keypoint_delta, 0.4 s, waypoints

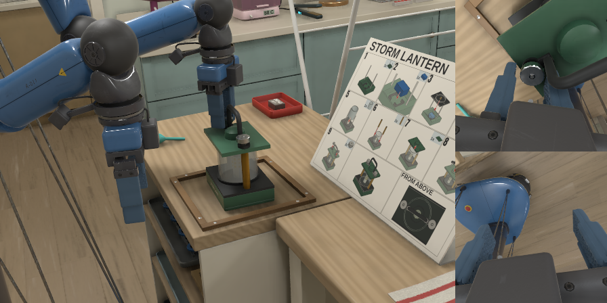R -165 379 720, 1 100 0, 10 0 -99, 94. L -41 397 1074, 0 100 1, -45 1 -89, 35. Base. Camera 539, -3 40 92, 100 8 0

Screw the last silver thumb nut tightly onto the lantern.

R500500500 L501500502500500525501500475 B500500500
